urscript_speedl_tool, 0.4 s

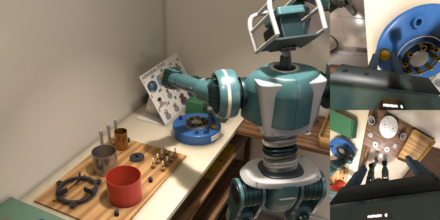R 593 584 1891, 0 100 0, 99 0 12, 110. L 216 1024 1789, -2 100 -1, -80 -1 59, 29. Base. Camera 1101, -1 46 89, 100 3 0

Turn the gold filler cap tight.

speedl(in_tool([0.000, 0.000, 0.000, 0.00, 0.00, 0.00]), a=5) # right
rq_move(0) # right
speedl(in_tool([0.000, 0.000, 0.000, 0.00, 0.00, 0.01]), a=5) # left
rq_move(166) # left
set_base([0.000, 0.000, 0.000])
